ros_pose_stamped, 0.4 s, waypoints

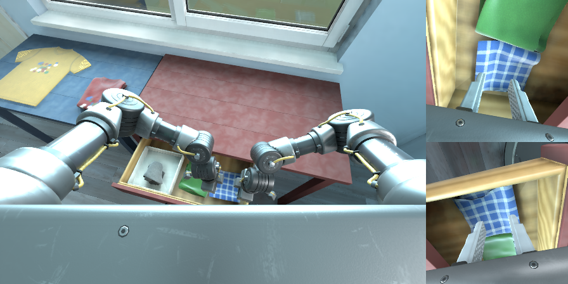R 293 -110 779, 10 16 -98, -97 24 -6, 36. L 317 -12 779, 3 -19 -98, 97 -24 7, 36. Base. Head 0 61. Camera 115 0 1514, 48 0 -88, 0 -100 0
right_pose: {position: {x: 0.2926, y: -0.1095, z: 0.7795}, orientation: {x: -0.615, y: 0.783, z: 0.029, w: 0.090}}
right_gripper: {position: 0.0358}
left_pose: {position: {x: 0.3175, y: -0.0116, z: 0.7787}, orientation: {x: 0.785, y: 0.612, z: -0.047, w: 0.082}}
left_gripper: {position: 0.0359}
base: {forward: 0.0000, left: 0.0000, turn_left: 0.000}
head: {pan: 0.001, tilt: 1.071}

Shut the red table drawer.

right_pose: {position: {x: 0.3240, y: -0.1551, z: 0.8688}, orientation: {x: -0.614, y: 0.785, z: 0.050, w: 0.068}}
left_pose: {position: {x: 0.3262, y: 0.0161, z: 0.8563}, orientation: {x: 0.786, y: 0.613, z: -0.068, w: 0.037}}
left_gripper: {position: 0.0289}
head: {pan: -0.001, tilt: 1.071}
